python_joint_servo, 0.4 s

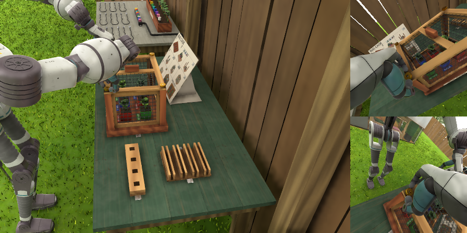R joints 80 52 -84 101 116 -78 -86, 540 -177 252, 0 2 -100, -62 78 2, 17, tips 24 32 133, 26 84 135, 9 54 92. L joints 64 60 -73 132 36 -76 69, 539 177 253, -1 -2 -100, -100 7 1, 18, tips 24 -31 133, 25 -85 135, 9 -55 93. Torso joints 565. Base. Camera 576 -1374 939, 18 80 -58, 98 -20 3
right.servo_j([1.398, 0.909, -1.464, 1.765, 2.021, -1.370, -1.492])
right.gripper.move(0.017)
right.move_thumb(0.024, 0.032, 0.133)
right.move_index(0.026, 0.084, 0.135)
right.move_middle(0.009, 0.054, 0.092)
left.servo_j([1.119, 1.049, -1.272, 2.299, 0.633, -1.324, 1.208])
left.gripper.move(0.018)
left.move_thumb(0.024, -0.031, 0.133)
left.move_index(0.025, -0.085, 0.135)
left.move_middle(0.009, -0.055, 0.093)
torso.move(0.565)
base.move(0.000, 0.000, 0.000)

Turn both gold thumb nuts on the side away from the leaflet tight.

right.servo_j([1.428, 0.807, -1.494, 1.697, 2.012, -1.605, -1.781])
right.gripper.move(0.010)
right.move_thumb(0.024, 0.037, 0.133)
right.move_index(0.026, 0.079, 0.135)
right.move_middle(0.009, 0.054, 0.093)
left.servo_j([1.100, 0.942, -1.263, 2.307, 0.535, -1.650, 1.548])
left.gripper.move(0.010)
left.move_thumb(0.024, -0.036, 0.133)
left.move_index(0.026, -0.079, 0.135)
left.move_middle(0.009, -0.055, 0.092)
